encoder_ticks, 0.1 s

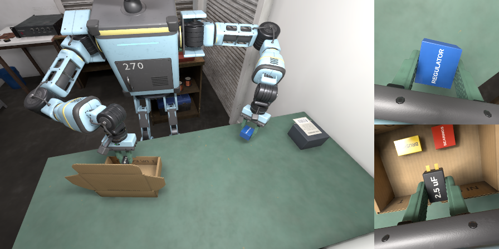R joints 85 24 -77 98 58 -93 76, 502 -86 110, 20 -2 -98, -11 -99 0, 26. L joints 114 85 -117 107 89 -58 -28, 400 465 89, 15 -15 -98, -75 -67 -1, 48. Torso joints 471. Base. Camera 884 132 701, -68 6 -73, 11 99 -1
3012,2321,1174,3163,2709,987,2914,26,3343,3019,715,3271,3065,1386,1732,48,471,0,0,2048

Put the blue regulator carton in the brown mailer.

2973,2350,1145,3137,2673,1050,2890,25,3370,2973,736,3334,3036,1344,1900,46,470,0,0,2048
